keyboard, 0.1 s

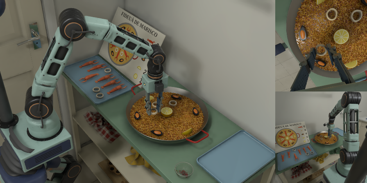R 72 1022 1191, 0 100 1, 91 0 42, 36. Base. Camera 1898, 0 61 79, 100 0 0

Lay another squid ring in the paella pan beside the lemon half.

> d9 f10 s9 x7
